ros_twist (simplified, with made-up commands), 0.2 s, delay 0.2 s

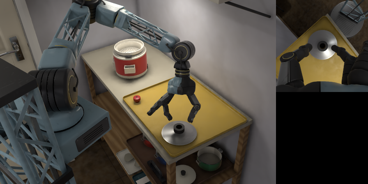R 492 -181 102, -33 -17 -93, -44 90 0, 63, tips 0 -45 176, 30 125 157, 0 42 178, -30 125 156. Camera -299 -736 949, 57 57 -59, 66 -75 -8

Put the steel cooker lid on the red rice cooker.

twist: {linear: {x: 0.002, y: 0.003, z: -0.028}, angular: {x: 0.00, y: 0.00, z: 0.00}}
gripper: {position: 0.064}
thumb: {thumb_x: 0.000, thumb_y: 0.000, thumb_z: 0.000}
index: {index_x: 0.000, index_y: 0.000, index_z: 0.000}
middle: {middle_x: 0.000, middle_y: 0.000, middle_z: 0.000}
ring: {ring_x: 0.000, ring_y: 0.000, ring_z: 0.000}
